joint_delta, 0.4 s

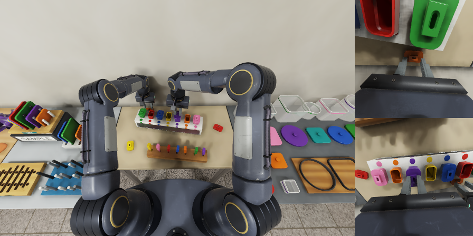R joints -18 54 9 79 -30 60 51, 524 -10 132, 0 0 -100, 16 99 0, 15. L joints 0 66 1 56 -24 56 9, 648 183 42, 6 -1 -100, 7 100 -1, 36. Torso joints 524. Base. Camera 47 0 747, 58 -1 -81, -1 -100 0

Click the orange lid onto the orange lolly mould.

R502501499501499497498485 L498502499499501500504500 B500500500
